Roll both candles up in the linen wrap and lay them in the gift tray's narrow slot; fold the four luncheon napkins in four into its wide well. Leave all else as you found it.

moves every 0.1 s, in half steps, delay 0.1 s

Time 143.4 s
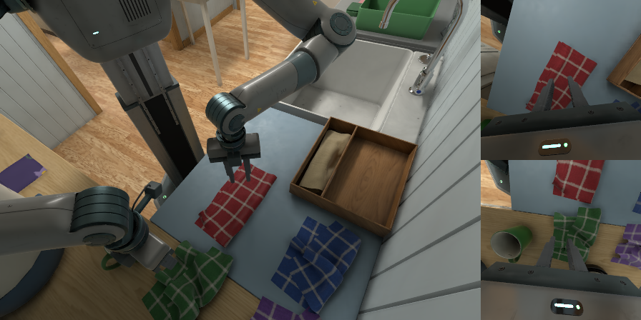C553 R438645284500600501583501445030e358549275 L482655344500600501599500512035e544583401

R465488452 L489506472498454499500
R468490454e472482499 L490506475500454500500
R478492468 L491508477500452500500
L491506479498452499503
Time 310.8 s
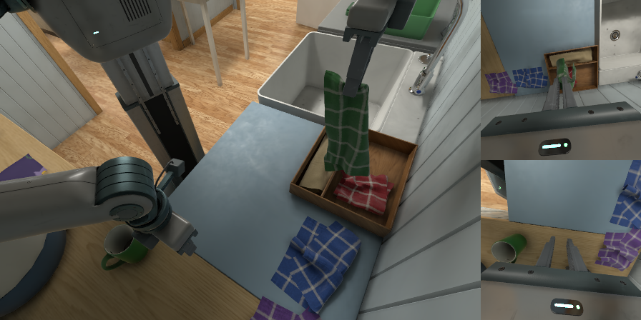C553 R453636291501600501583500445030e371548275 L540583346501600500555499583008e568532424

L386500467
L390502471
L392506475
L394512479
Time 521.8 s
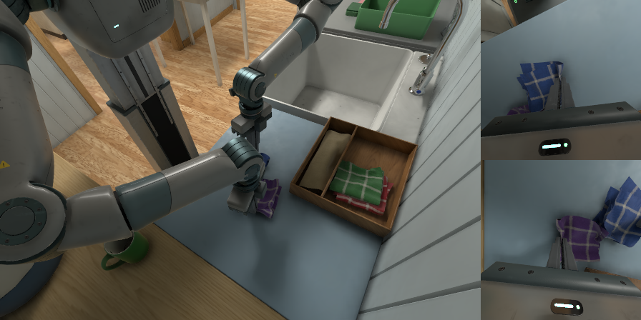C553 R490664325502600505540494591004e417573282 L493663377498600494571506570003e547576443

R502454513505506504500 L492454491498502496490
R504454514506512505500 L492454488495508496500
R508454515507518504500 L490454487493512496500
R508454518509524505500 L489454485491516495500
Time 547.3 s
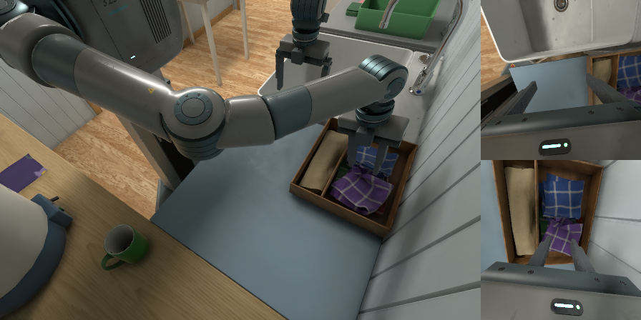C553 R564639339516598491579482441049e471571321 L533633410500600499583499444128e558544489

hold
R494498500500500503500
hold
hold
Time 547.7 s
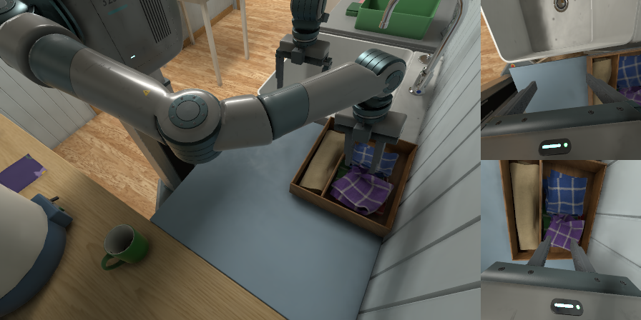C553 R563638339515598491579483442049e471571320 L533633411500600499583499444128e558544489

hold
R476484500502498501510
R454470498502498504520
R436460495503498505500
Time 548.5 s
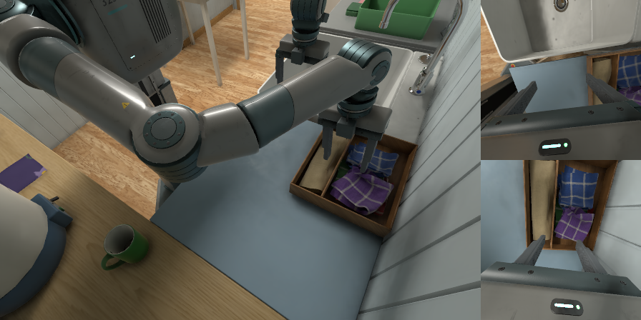C553 R548631338511599494581487443089e463569308 L533633410500600499583499444128e558544489

R405474494503498508510
R397478493503500508500
R392478494505500507509
R385480493506500508500
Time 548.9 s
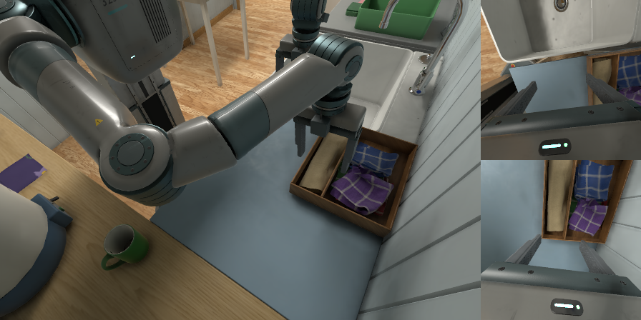C553 R532627338507600496582491443108e454569298 L533633410500600499583499444128e558544489

R380482492506498508510
R374484489503498508500e428498440
R369486490503498508509e422484438
R362488489503500508500e416484438
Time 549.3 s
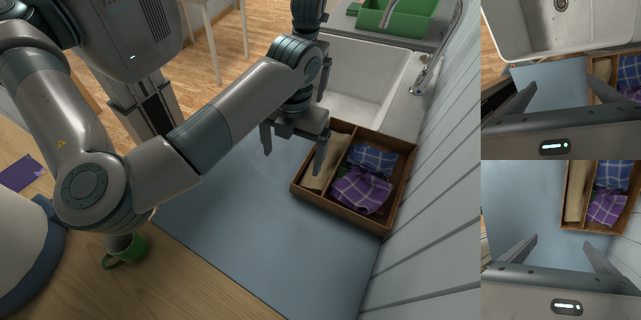C553 R512624336504600498583495444127e441569287 L533633410500600499583499444128e558544489

R363490490505500510500e418490445
R399494495
R444498497
hold
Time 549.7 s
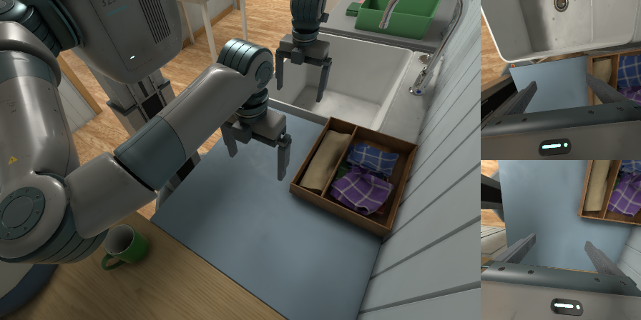C553 R494623335501600500583499444127e430567280 L532633410500600499583499444128e558544489

R494500500
hold
hold
hold
hold
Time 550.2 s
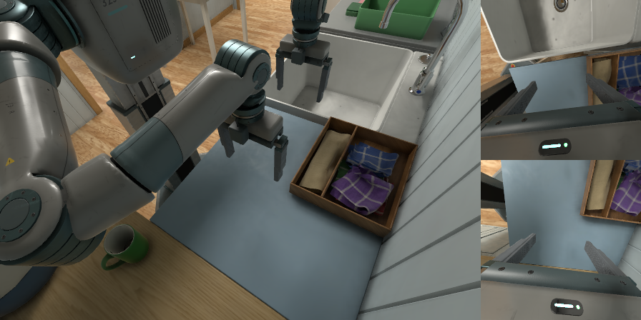C553 R494623335500600500583500444127e430567280 L533633410500600499583499444128e558544489

hold
hold
hold
hold
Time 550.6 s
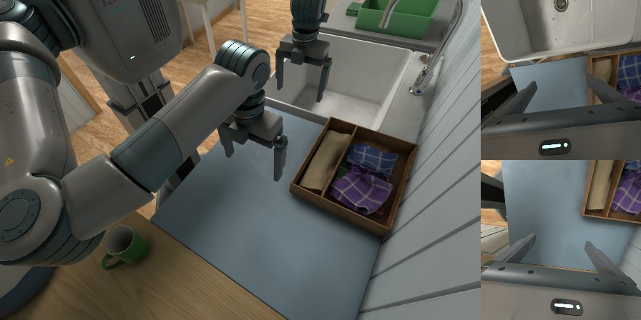C553 R494623335500600500583500444127e430567280 L533633410500600499583499444128e558544489

hold
hold
hold
hold
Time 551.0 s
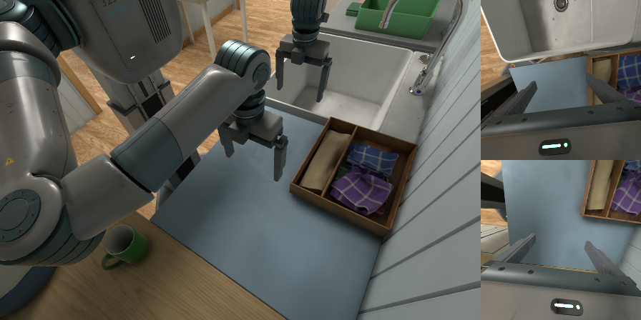C553 R493623335500600500583500444127e430567280 L533633410500600499583499444128e558544489

done
